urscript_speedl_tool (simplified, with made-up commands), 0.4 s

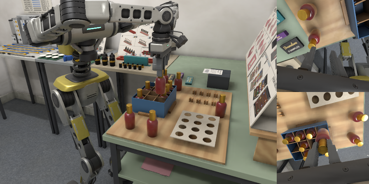R 80 277 780, 0 100 -1, -40 -1 -92, 21. L 115 327 1054, -9 98 17, -87 0 -48, 35. Base. Camera 478, -1 42 91, 100 3 0

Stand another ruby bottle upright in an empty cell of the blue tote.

right: speedl(in_tool([-0.003, -0.004, 0.017, 0.00, 0.00, 0.00]), a=5)
right: rq_move(255)
left: speedl(in_tool([-0.029, -0.058, 0.054, 0.04, -0.08, 0.26]), a=5)
left: rq_move(174)
set_base([0.000, 0.000, 0.000])
